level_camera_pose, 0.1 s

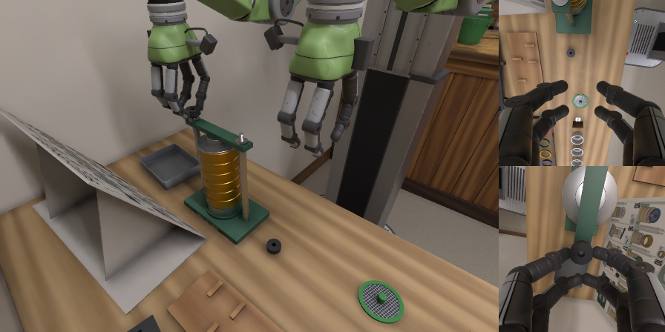R -134 221 492, 0 100 0, -51 0 -86, 24, tips 18 -20 146, 18 20 146, -18 6 142, -18 -6 142. L 90 201 332, 0 100 0, 67 0 74, 35, tips 19 25 147, 18 -26 147, -18 -25 146, -18 26 146. Camera 464, -2 60 80, 100 3 0
R467555373500600500449500414024t500500500i500500500m500500500r500500500 L523550333500600500567500574035t500500500i500500500m500500500r500500500

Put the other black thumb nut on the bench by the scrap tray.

R466555371500600500500500400009t500514495i500480493m500495497r500506498
